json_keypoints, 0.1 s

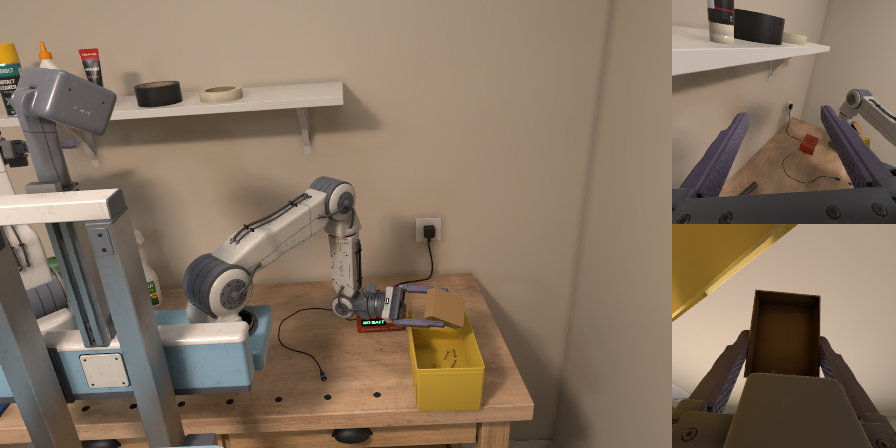R 436 -651 206, -39 -91 13, 75 -23 62, 70. L 622 213 604, 43 -90 -7, -87 -43 25, 80. Camera -597 -457 894, 91 3 -41, 1 -100 -7
{"right": {"points": [482.0, -541.4, 190.0, 402.1, -640.8, 177.9, 469.5, -661.3, 233.4]}, "left": {"points": [571.0, 321.5, 612.8, 578.7, 191.8, 616.7, 665.6, 234.8, 592.1]}}

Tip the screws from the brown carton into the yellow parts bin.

{"right": {"points": [487.9, -530.9, 236.7, 420.9, -632.3, 196.8, 478.9, -656.5, 259.0]}, "left": {"points": [570.7, 321.8, 612.9, 578.5, 192.1, 616.8, 665.4, 235.1, 592.2]}}
